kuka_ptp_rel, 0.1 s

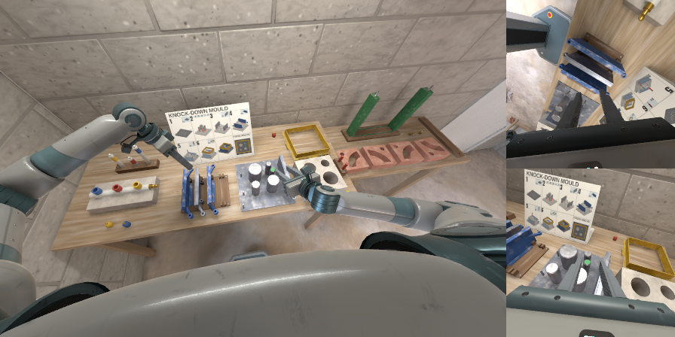R joints 16 54 -64 136 -15 -63 -111, 491 -200 989, 80 21 -57, 26 -97 0, 43. L joints 57 48 -64 106 82 -82 1, 559 206 1036, -5 -32 -95, 77 59 -24, 42. Torso joints 906. Base. Head -9 57. Camera 124 -11 1618, 53 -8 -84, -15 -99 0

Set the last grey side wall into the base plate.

L: PTP_REL {A1 -0.12, A2 -0.14, A3 -0.11, A4 0.21, A5 -0.46, A6 -0.26, A7 2.49}
